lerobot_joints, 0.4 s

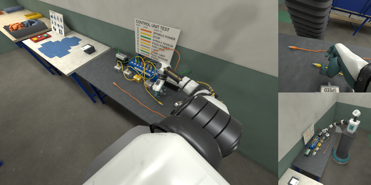R joints 0 55 89 90 -108 -76, 249 -439 101, -40 -5 -91, 1 100 -5, 14, tips 17 26 107, 17 67 108, 6 43 75, -10 40 66, -22 39 59. Torso joints 438. Base. Head -39 55. Camera 47 -52 730, 44 -36 -82, -63 -77 0
{"j1.pos": 0.0, "j2.pos": 54.5, "j3.pos": 88.9, "j4.pos": 90.4, "j5.pos": -108.5, "j6.pos": -76.1, "grip.pos": 15, "thumb_x.pos": 16.8, "thumb_y.pos": 26.2, "thumb_z.pos": 107.0, "index_x.pos": 17.3, "index_y.pos": 67.4, "index_z.pos": 107.6, "middle_x.pos": 6.4, "middle_y.pos": 43.4, "middle_z.pos": 74.6, "ring_x.pos": -9.7, "ring_y.pos": 40.3, "ring_z.pos": 66.0, "little_x.pos": -21.7, "little_y.pos": 39.2, "little_z.pos": 59.2, "t1.pos": 438.2, "forward.pos": 0.0, "left.pos": 0.0, "turn_left.pos": 0.0, "pan.pos": -39.3, "tilt.pos": 55.0}

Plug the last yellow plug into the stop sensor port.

{"j1.pos": 4.1, "j2.pos": 44.1, "j3.pos": 78.2, "j4.pos": 76.5, "j5.pos": -110.4, "j6.pos": -85.2, "grip.pos": 15, "thumb_x.pos": 16.8, "thumb_y.pos": 26.1, "thumb_z.pos": 107.0, "index_x.pos": 17.3, "index_y.pos": 67.4, "index_z.pos": 107.5, "middle_x.pos": 5.6, "middle_y.pos": 43.5, "middle_z.pos": 74.2, "ring_x.pos": -9.8, "ring_y.pos": 40.3, "ring_z.pos": 65.6, "little_x.pos": -21.3, "little_y.pos": 39.5, "little_z.pos": 58.4, "t1.pos": 438.2, "forward.pos": 0.1, "left.pos": 0.0, "turn_left.pos": 0.0, "pan.pos": -39.3, "tilt.pos": 55.0}
